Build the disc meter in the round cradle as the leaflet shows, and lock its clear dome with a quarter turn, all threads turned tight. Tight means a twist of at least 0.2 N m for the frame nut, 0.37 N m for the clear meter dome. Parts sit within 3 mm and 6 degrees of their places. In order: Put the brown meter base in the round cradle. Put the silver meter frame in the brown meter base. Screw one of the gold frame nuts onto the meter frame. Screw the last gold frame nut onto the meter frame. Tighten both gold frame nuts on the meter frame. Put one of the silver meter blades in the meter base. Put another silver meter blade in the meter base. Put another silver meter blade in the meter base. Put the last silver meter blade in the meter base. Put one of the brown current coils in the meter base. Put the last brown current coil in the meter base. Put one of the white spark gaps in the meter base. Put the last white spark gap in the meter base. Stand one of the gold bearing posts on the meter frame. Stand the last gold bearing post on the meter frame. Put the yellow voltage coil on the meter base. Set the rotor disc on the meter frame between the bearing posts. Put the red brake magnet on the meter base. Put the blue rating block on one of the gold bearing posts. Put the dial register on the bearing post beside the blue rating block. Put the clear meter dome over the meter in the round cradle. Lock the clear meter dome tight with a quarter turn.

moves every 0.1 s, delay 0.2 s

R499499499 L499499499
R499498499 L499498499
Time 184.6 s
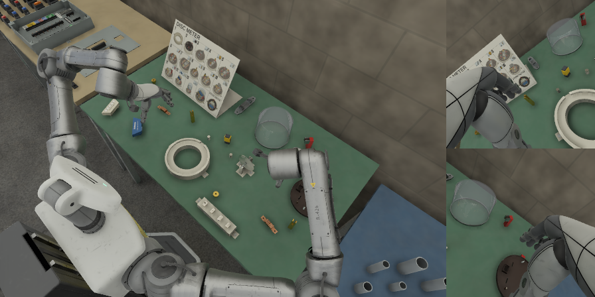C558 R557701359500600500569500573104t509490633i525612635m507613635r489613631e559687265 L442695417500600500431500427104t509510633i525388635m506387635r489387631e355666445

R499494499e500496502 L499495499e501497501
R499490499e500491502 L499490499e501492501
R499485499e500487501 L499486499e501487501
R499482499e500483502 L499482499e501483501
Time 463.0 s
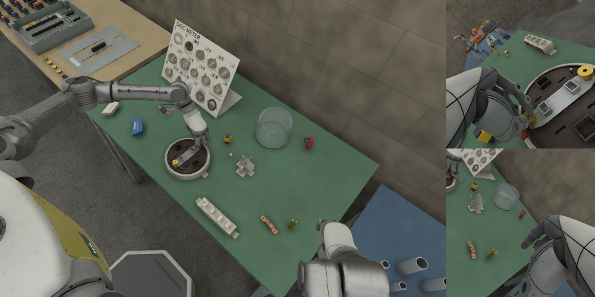C558 R564682295500600500523500597054t511502634i516599635m507547580r489543571e526610192 L476742415504600495439507579000t518456631i532442633m506448630r489442631e380672418

L498515498500517500500t504469483i490517492
L500515498501517500500t503469483i493520491
L501515499501516500500t503469483i495522490e526500494
L502515499501516500500t503469483i498524489
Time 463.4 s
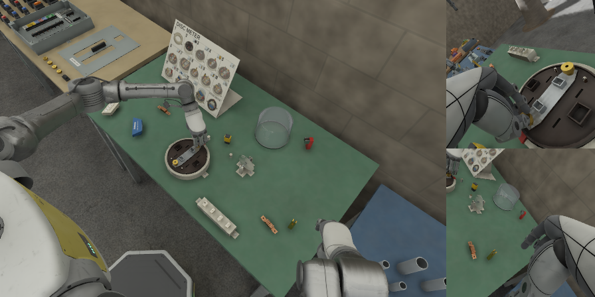C558 R564682295500600500523500597054t511502634i516599635m507547580r489543571e526610193 L475742415503600493461507592000t518455631i525437635m506448630r489442631e387672417

L503515499501515500500t503470483
L501501501500499500500t503469483
L501501501t503469483
L501501501500496499500t503469483
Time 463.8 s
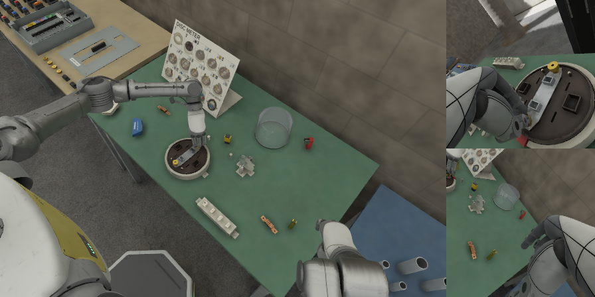C558 R564682295500600500523500597054t511502634i516599635m507547580r489543571e526610193 L474742415501600493480507598000t518455631i521436635m506448630r489442631e396670415

Lt503470483
Lt503470483
Lt503470483
Lt503470484
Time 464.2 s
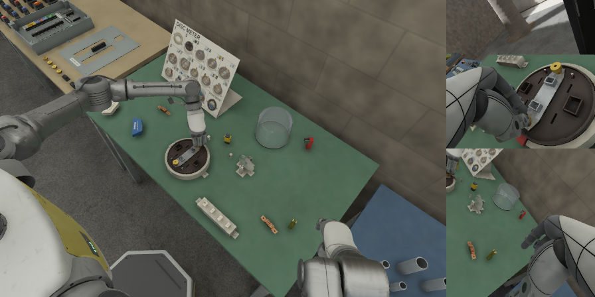C558 R564682295500600500523500597054t511502634i516599635m507547580r489543571e525610192 L474742415501600493474507596000t518455631i521435635m506448630r489442631e393670416

L502500500t502477488i501521491m500498501r500498500
L502498500t499495498i503508497m500489504r500492500
L502496500t497513503i502496500m500487504r500491500
L501494499t497517503i502492500m500484504r500490500
L499492500t497517503i501490501m500489502r500493500
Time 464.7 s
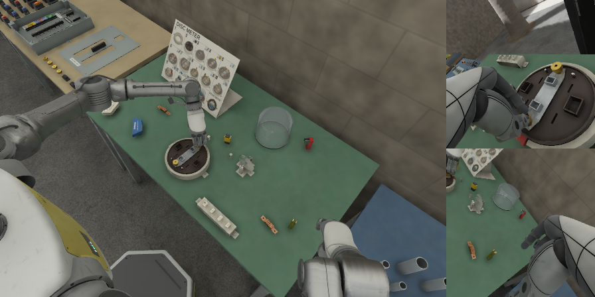C558 R564682295500600500523500597054t511502634i516599635m507547580r489543571e525610192 L475742416501600493474507596000t518454631i523436635m506444631r489439631e393670416

L498492499t499508501i501495500
L498495499t500502500i500499500r500498500
L498498500t500499500
hold
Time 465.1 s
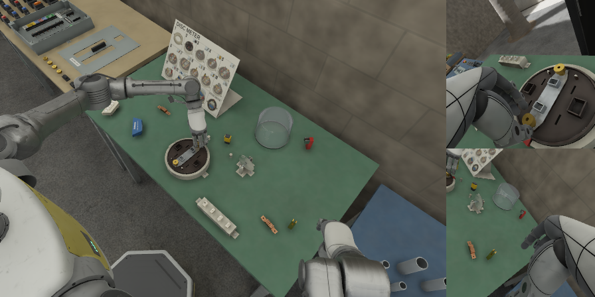C558 R564682295499600500523500597054t511502634i516599635m507547580r489543571e525609192 L475739415502600493474507596027t515471634i525428635m506428635r489429631e392669417

hold
hold
hold
hold
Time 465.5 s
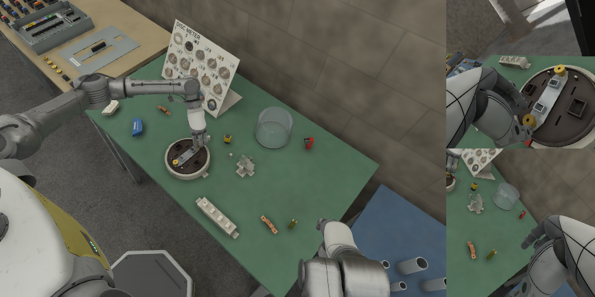C558 R564682295500600500523500597054t511502634i516599635m507547580r489543571e525609192 L475739416502600493474507596026t515470634i525428635m506428635r489428631e392669417

L497499500
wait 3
Lt500501500i500499500m500501500
Lt499507501i499491502m500508495r500503498
Lt496520502i496477503m499520479r500518487
Lt495532500i494469500m500523461r500527468
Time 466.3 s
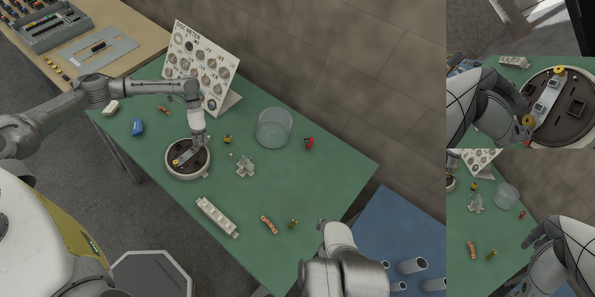C558 R564682295500600500523500597054t511502634i516599635m507547580r489543571e525609192 L475739416502600493474507596026t515470634i525428635m506428635r489428631e391669417

Lt495532498i493470497m501513458r500525452
Li495482496m501505468r501510456
Lm500500485
Lm500501494
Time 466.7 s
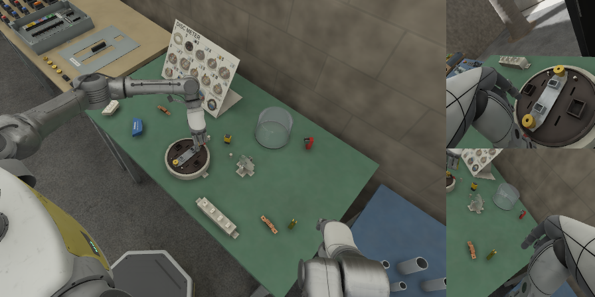C558 R564682295500600500523500597054t511502634i516599635m507547580r489543571e525609192 L475739416502600493474507596060t510500635i519396636m506452596r488456598e391669417

Lr500499497
Lr500500499
Lr500500499
hold
L500499494t501494501i500508501
L502499484500498500500t502491501i500511501
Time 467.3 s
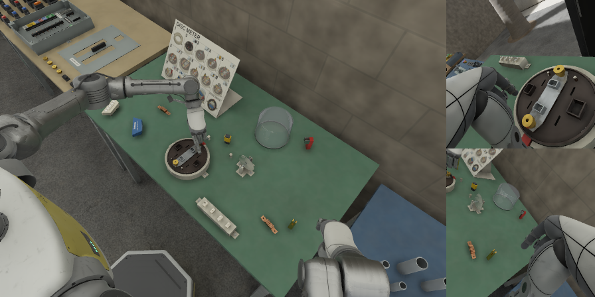C558 R564682295500600500523500597054t511502634i516599635m507547580r489543571e525609192 L475739416502600493474507596073t509510633i516388634m506453581r489456572e391669417

L503498473501495500500t502488501i500513501
L505497463501491500500t502489500i500511500e489503502
L507497455501488500500t502490500i500511500e489503501
L508496450501487500500t502490500i500511500
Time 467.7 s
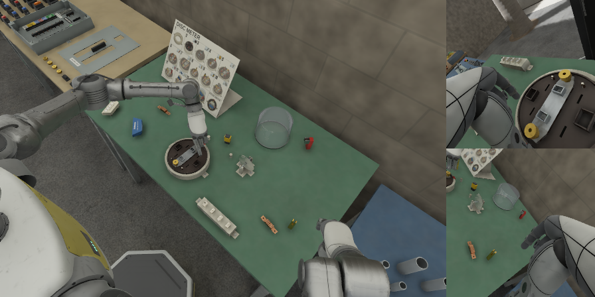C558 R564682295499600500523500597054t511502634i516599635m507547580r489543571e525609192 L476739409501600494470506595059t510501634i516399635m506453581r489457571e389670417

L509496448501486500500t502490500i500510500
L509497447501486500500t502490500i500510500
L509498447501486499500t502490500i500511500
L509498447501486499500t502492500i500511500
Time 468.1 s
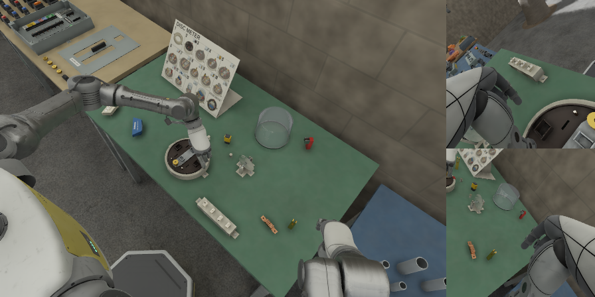C558 R564682295499600500523500597054t511502634i516599635m507547580r489543571e525609192 L480737389501600497453503588039t512488634i516413635m506453581r489457571e385671418

L508500450501486500500t501493500i500512500
L507502454501487500500t501493500i499505500
L506503461501490500500t502491500i500505500
L505504469501492500500t500499500
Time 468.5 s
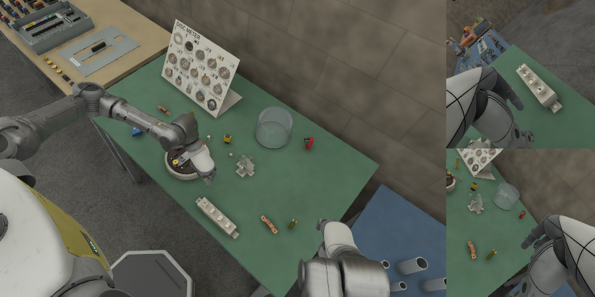C558 R564682295500600500523500597054t511502634i516599635m507547580r489543571e525609192 L484737367501600499436501576021t514477634i517426636m506453581r489457571e387677414

L503507477501494500500t501491498i502514497m500500498r500500499
L501510484t500500501i500502500m500500499r501500500
L500508491t500497500r500500501
L500503497i499498500m500500501r500500501
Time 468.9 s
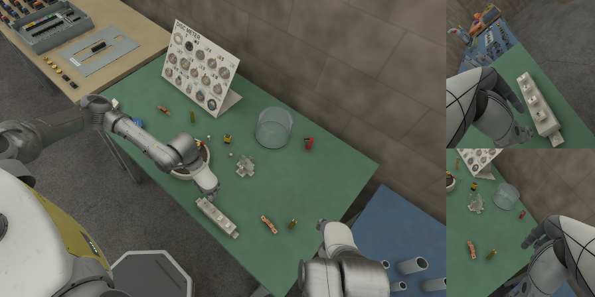C558 R564682295500600500523500597054t511502634i516599635m507547580r489543571e525610192 L487739353500600501426499568012t515471634i517433635m506453580r489457571e390686408

Lt500497500i499498500
hold
hold
hold
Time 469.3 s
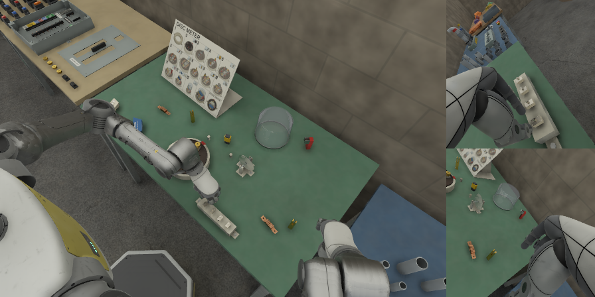C558 R564682295500600500523500597054t511502634i516599635m507547580r489543571e525610192 L488742351500600501426499567008t516468634i517435635m506453580r489457572e391688406

L496504498499500500500
L494508496
L494511497
L495511498
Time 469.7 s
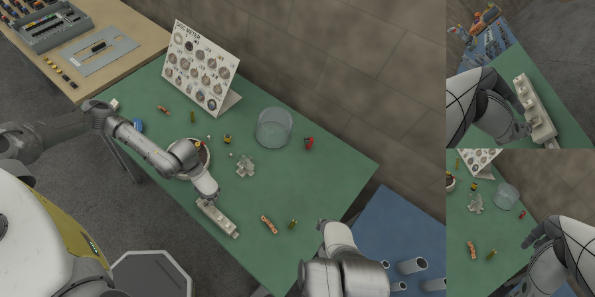C558 R564682295500600500523500597054t511502634i516599635m507547580r489543571e525609192 L487743350500600500426500567007t516466634i517433635m506453580r489457572e391689406

L497510499
L499509499
hold
hold
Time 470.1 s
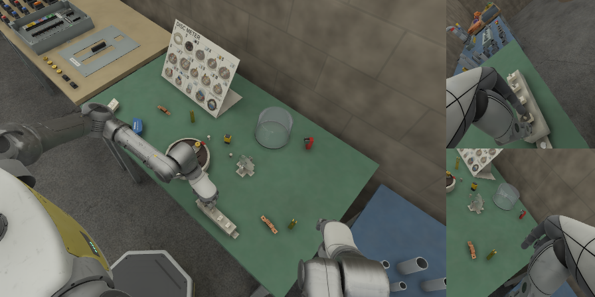C558 R564682295500600500523500597054t511502634i516599635m507547580r489543571e525609192 L486748349500600500426500567007t516466634i517433635m506453580r489457572e389691405

hold
Lt500497500i500502500
Lt501495500i501504500
Lt501495500
Lt501495500i501504500
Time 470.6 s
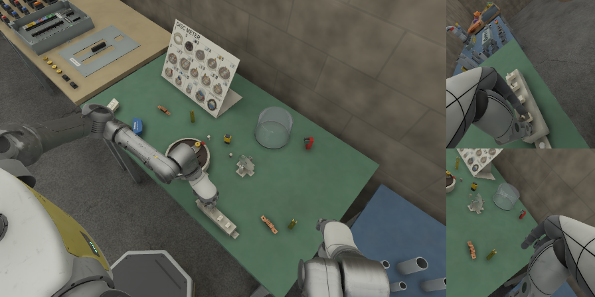C558 R564682295500600500523500597054t511502634i516599635m507547580r489543571e525610192 L486748349500600500426500567005t516465634i517434635m506453580r489457572e389692404

Lt500499500i500501500
Lt500494498i500506498m500500498r500500498
L498500500t501489496i501510496m500500496r500500497
Lt501487496i502512496r500500497
Lt501487496m500500497r500500497
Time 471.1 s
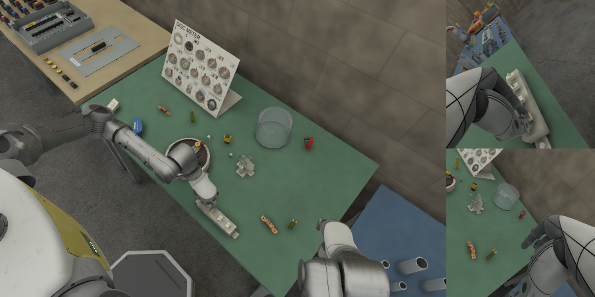C558 R564682295500600500523500597054t511502634i516599635m507547580r489543571e525610192 L486748349500600500426500567001t516462635i517437635m506453580r489457571e389692404

Lt501488496m500500497r500500497
Lt501488496m500500497r500500497
Lt501488496m500500497r500500497
L499495500t501488496i502512496m500500497r500499497
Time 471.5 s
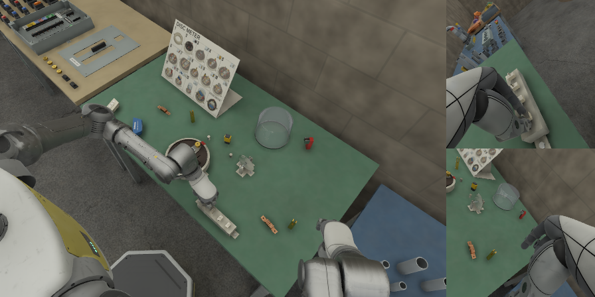C558 R564682295500600500523500597054t511502634i516599635m507547580r489543571e525610192 L486749349500600500426500567000t517461634i518437635m507453576r489456567e389692404

L499487500t501488496m500500497r500499497
L499480500t501488496m500500497r500499497
L499477500t501488496m500500497
L498482500t501488496m500499497r500499498
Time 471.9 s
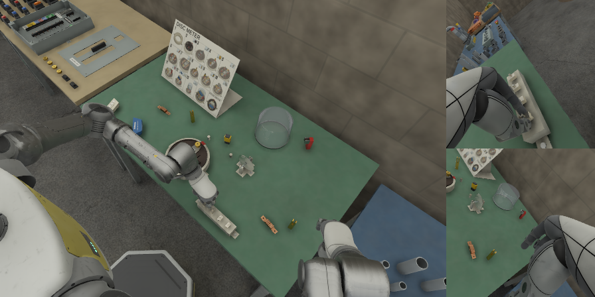C558 R564682295500600500523500597054t511502634i516599635m507547580r489543571e525610192 L486746349500600500426500567000t517460634i518437635m507453572r489456563e389691405

L498491500t501488496
Lt501489496r500498499
Lt501489496
Lt501489496
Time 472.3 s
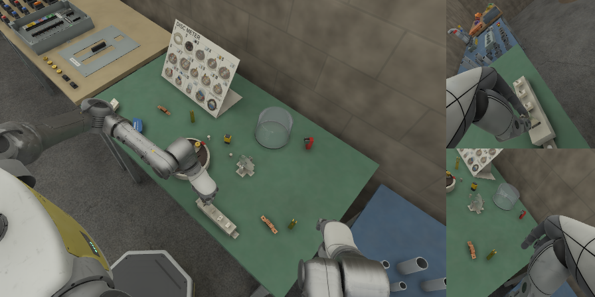C558 R564682295500600500523500597054t511502634i516599635m507547580r489543571e525610192 L486740349500600500426500567000t517460634i518437635m507452568r489455561e390688407

Lt501488496
L498499501
L495497510
L492495521
L488493533499500499500
